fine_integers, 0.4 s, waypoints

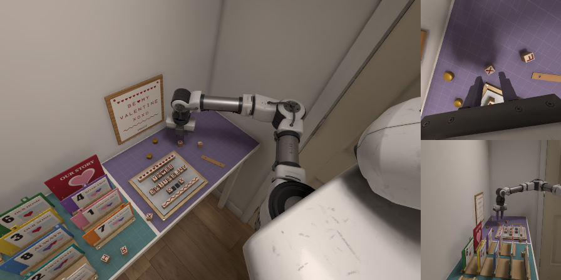R 759 -6 70, 8 -6 -99, -58 -82 0, 32. Base. Camera 218 287 780, 50 -43 -75, -52 -85 14
75929,-560,6966,29634,-9390,1530,3196,0,0,0

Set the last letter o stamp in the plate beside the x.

85430,-8620,6167,31173,-2109,2917,3196,-18,-14,-4
